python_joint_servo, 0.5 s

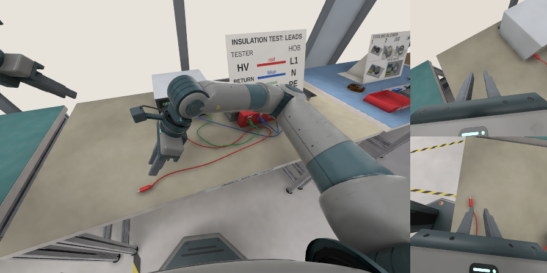R joints 83 13 -73 128 -94 77 15, 374 132 75, -8 50 -87, 99 16 0, 30. L joints 133 72 -114 110 -88 71 27, 623 437 203, 55 -11 -83, -19 -98 0, 30. Torso joints 578. Base. Camera 134 -6 453, 68 -7 -73, -10 -99 0
right.servo_j([1.452, 0.225, -1.269, 2.226, -1.634, 1.351, 0.254])
right.gripper.move(0.030)
left.servo_j([2.315, 1.254, -1.988, 1.926, -1.530, 1.238, 0.477])
left.gripper.move(0.030)
torso.move(0.578)
base.move(0.000, 0.000, 0.000)

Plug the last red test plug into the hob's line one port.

right.servo_j([1.437, 0.199, -1.264, 2.226, -1.559, 1.347, 0.105])
